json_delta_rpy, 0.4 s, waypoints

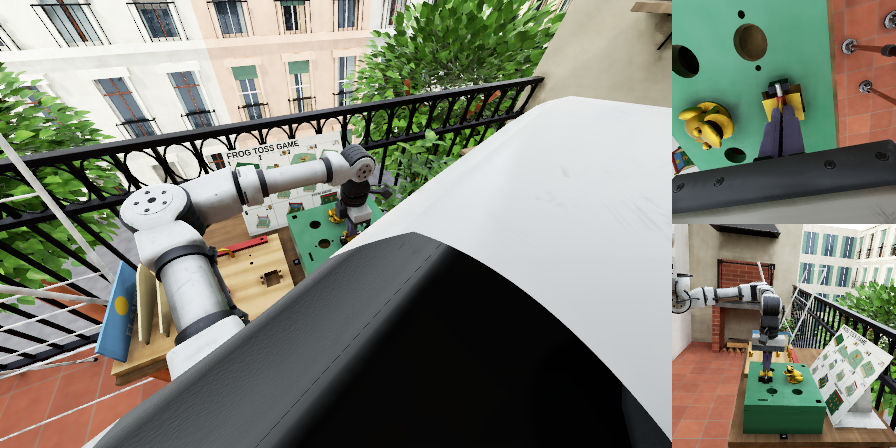R 508 -387 150, 0 -1 -100, -93 37 -1, 1. Base. Camera 228 -55 639, 49 -47 -73, -69 -72 0

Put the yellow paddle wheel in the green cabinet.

{"arm": {"position": {"x": 4.3, "y": -1.3, "z": -14.0}, "rotation": {"roll": 1.4, "pitch": 3.2, "yaw": 0.0}, "grip": 0.00}, "base": {"forward": 0.1, "left": 0.0, "turn_left": 0.0}}
